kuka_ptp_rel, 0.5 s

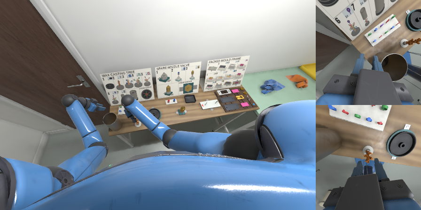R joints -41 22 85 0 -107 20, 448 102 144, 0 0 -100, 36 -93 0, 36. L joints 25 18 95 25 -105 -68, 548 337 183, 26 -33 -91, -78 -63 0, 27. Torso joints 815. Base. Camera 97 -12 875, 50 -9 -86, -17 -99 0

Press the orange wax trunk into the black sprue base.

R: PTP_REL {A1 -0.36, A2 -1.43, A3 -4.05, A4 0.00, A5 5.47, A6 0.35}
